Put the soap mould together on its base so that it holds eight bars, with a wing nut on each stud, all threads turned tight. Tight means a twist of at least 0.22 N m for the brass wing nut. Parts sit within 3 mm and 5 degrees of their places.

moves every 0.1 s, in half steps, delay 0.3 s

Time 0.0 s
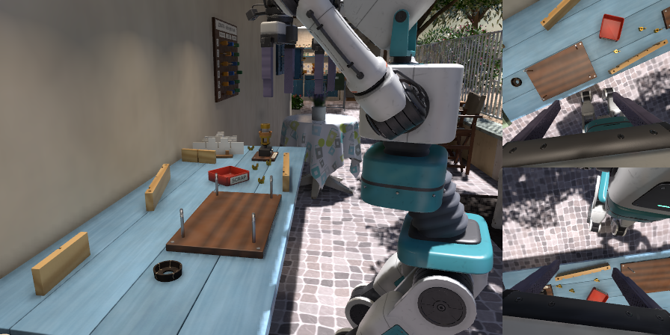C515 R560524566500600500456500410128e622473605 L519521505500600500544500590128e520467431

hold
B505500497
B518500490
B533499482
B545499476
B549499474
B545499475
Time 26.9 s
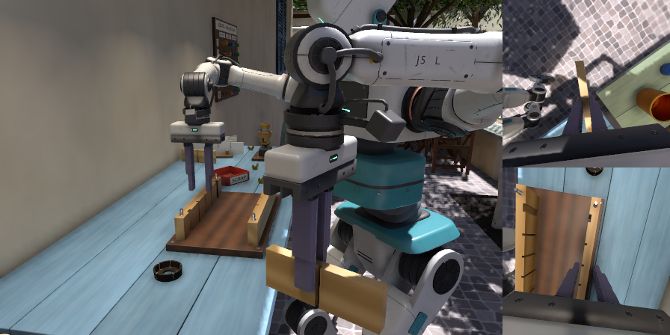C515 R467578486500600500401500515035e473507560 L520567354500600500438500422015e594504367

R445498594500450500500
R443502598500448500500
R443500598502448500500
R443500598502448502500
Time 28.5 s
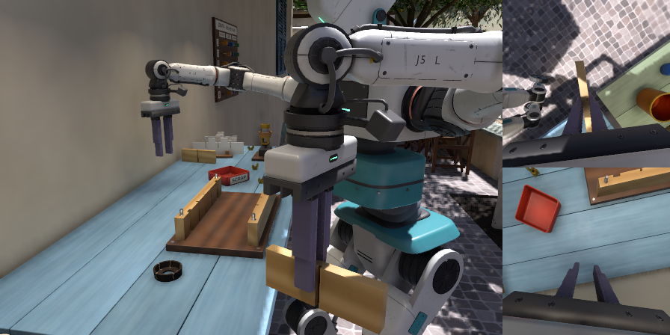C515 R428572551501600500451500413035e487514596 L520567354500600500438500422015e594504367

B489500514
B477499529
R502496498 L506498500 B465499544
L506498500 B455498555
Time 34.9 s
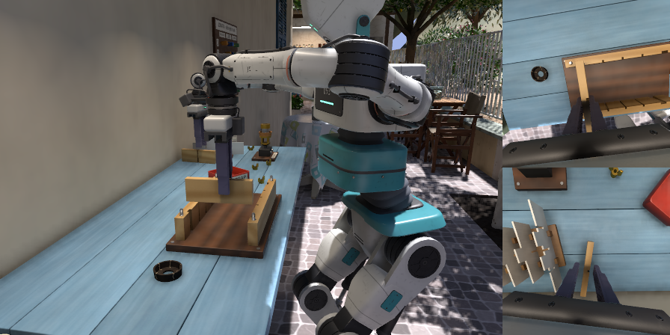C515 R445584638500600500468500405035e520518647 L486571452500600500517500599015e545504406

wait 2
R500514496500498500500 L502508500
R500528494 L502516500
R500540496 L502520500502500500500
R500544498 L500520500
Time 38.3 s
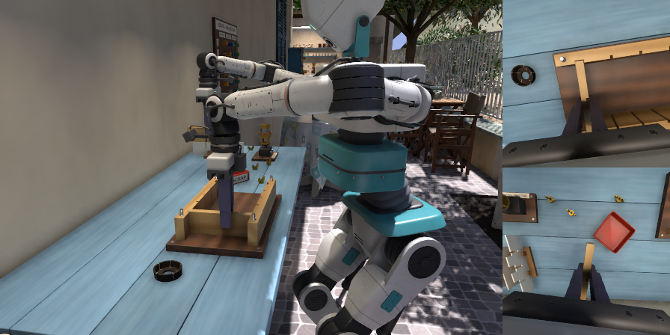C515 R462565597500600501473501404015e519511645 L487591452500600501517500599015e544512404

R547500379496496498500e456474445
R547498381498496500500e455476436
R545500381498496500500e453478426
R545502381498496500500e456480421
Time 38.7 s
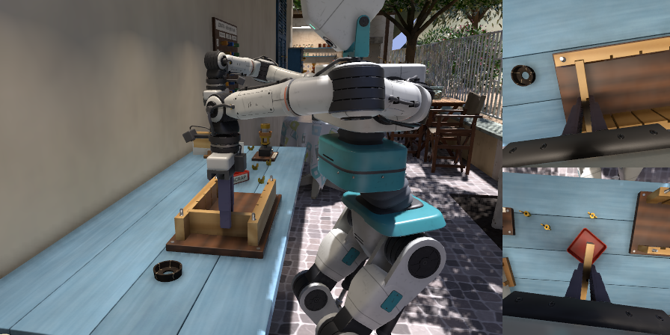C515 R472566571500600501476501403015e510507636 L487591452500600500517500599015e544512404

R547500383498496500500e458482411
R547500383498496500500e465480403
R545500383498496498500e471482398
R545500385498496500500e478488394
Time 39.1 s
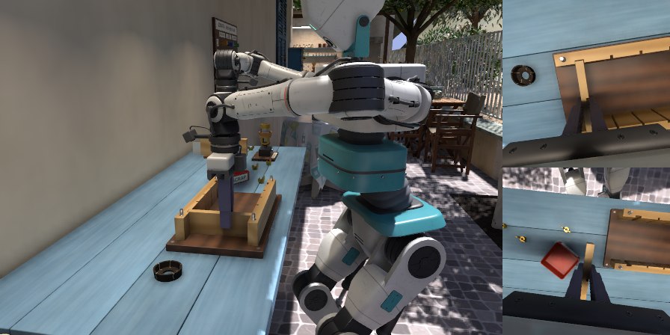C515 R482566544500600501479501402015e500502619 L487591452500600500517500599015e544512404

R540508399498496500500e485496407
R530516420e491502425
R517520453e497502456
R507520480e497506482
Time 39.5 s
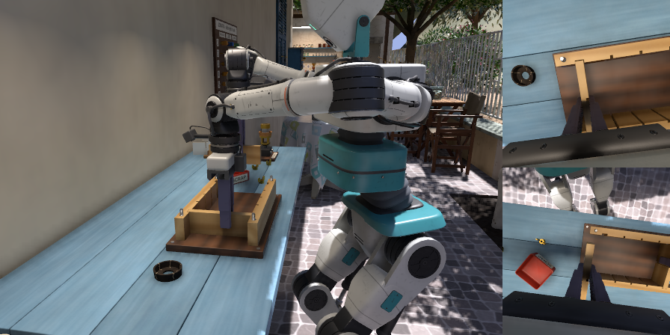C515 R493566519500600501482501402015e493498596 L487591452500600500517500599015e544512404

R502514494
R500510498500498500500
R500506498
hold
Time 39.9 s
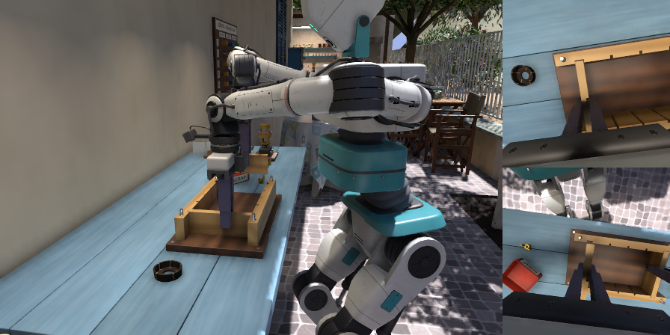C515 R496570510501600501482501402015e492499584 L487591452500600501517499599015e544512404

hold
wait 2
R500506500 L500500500500500500514
R500516500
R502522500
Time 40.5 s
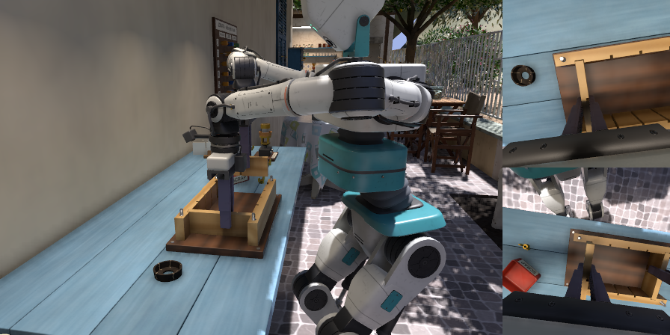C515 R497571509501600501483501401015e492499584 L487591452500600501517499599015e544512404

R502520500
R500518500
R500518500
R500524500
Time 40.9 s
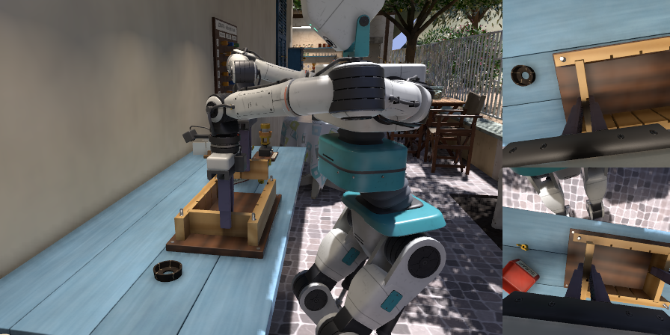C515 R497574509501600501483501401015e491501584 L487591452500600501517499599016e544512404

R500532500 L500498500500500500492
R500536500 L502488500
R500538500 L502474500
R500536500 L504458500
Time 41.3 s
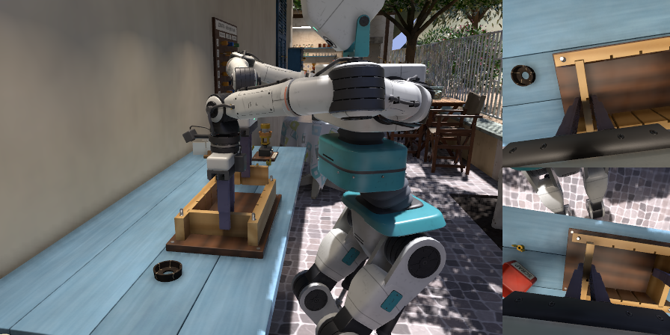C515 R497579509501600501483501401015e491503583 L487591452500600501517499599029e544512404

R500528500 L504448500
R500520502 L504444502
R500514502 L504446500498500498500
R500506500 L504456500e504476504
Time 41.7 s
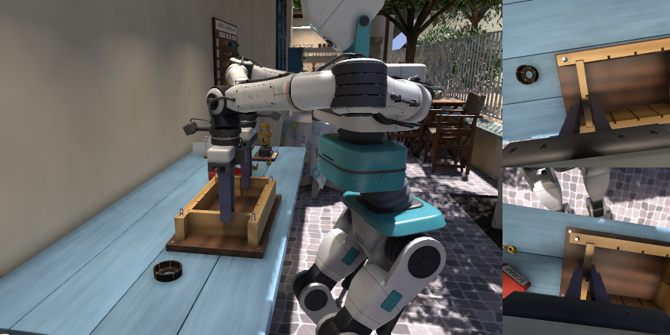C515 R497587509501600501483501401015e490507583 L487585452499600501517500599021e545510404

L504468500
L502484500
hold
hold
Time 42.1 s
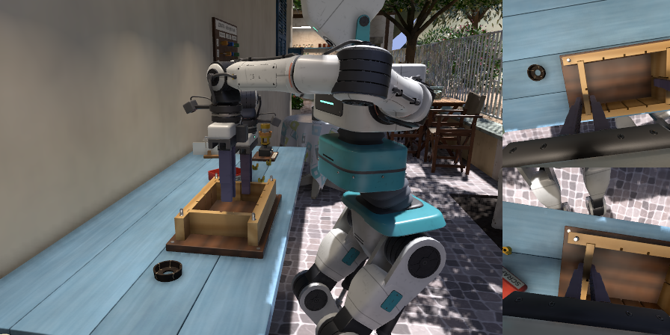C515 R497591509500600500483500401015e489509583 L488575452500600500517500599021e546505405

hold
hold
R500500500500500500514
hold
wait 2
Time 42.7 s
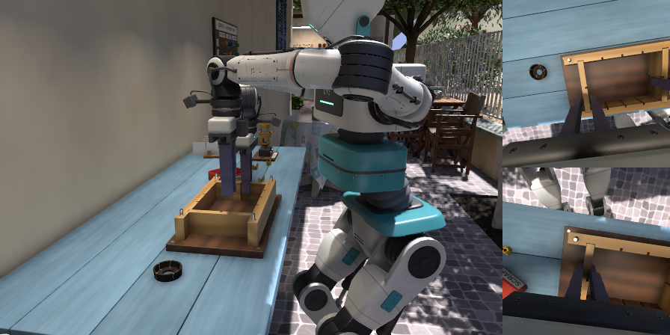C515 R497591509500600501483501401015e489509583 L488572452500600500517500599021e546504405

R500496500
R500478500
R500454502
R497434508500504500500e509460513
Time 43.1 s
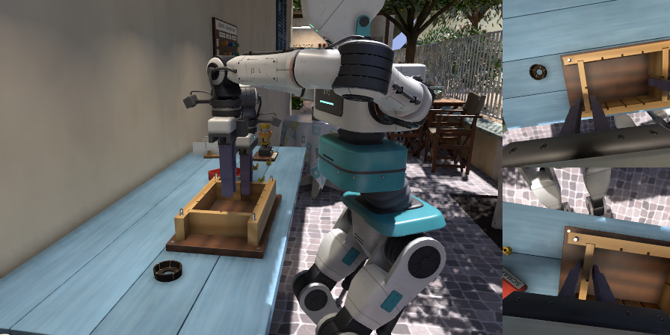C515 R497591509500600501483501401029e489509583 L488572452500600500517500599021e546504405

R495424518500510500492
R489438543500524500500
R481462571500540500500
R473482594500552500500
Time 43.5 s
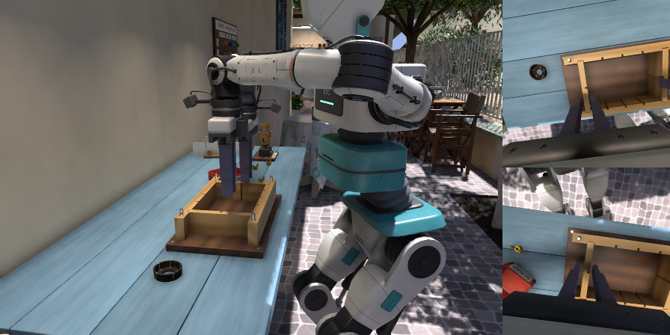C515 R496579511500600500481500402029e490504584 L488572452500600500517500599021e546504405

R468494610500562500500
R467500616500564498500e536502609
R467500618502564498500e544502606
R467500616502566500500
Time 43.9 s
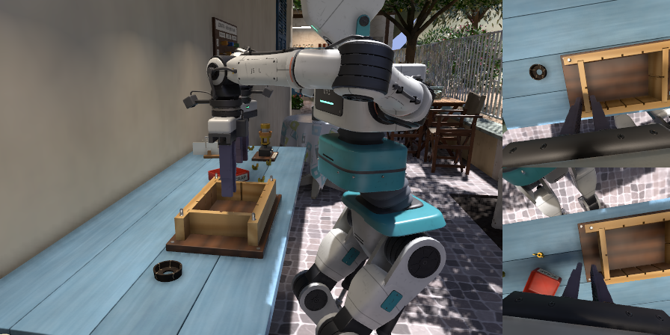C515 R491571528500600500450500414021e493499600 L488572452500600500517500599021e546504405

R467502616502566500500
R467502618502564500500
R465500618502564500500
R467500618502564500500e559522565
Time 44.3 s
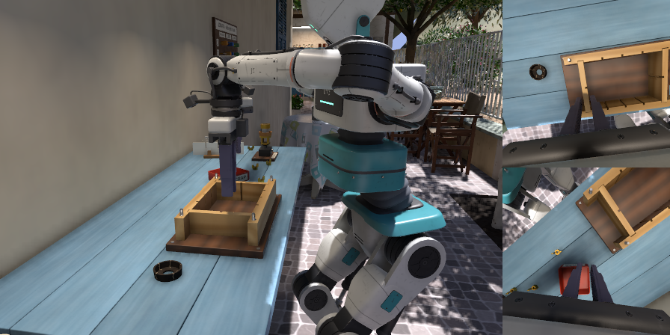C515 R484571554500600499414500449021e503501624 L488572452500600500517500599021e546504405

R467500616502564500500e558518554
R467500616502564500500
R465500616502564500500
R465500616502566500500
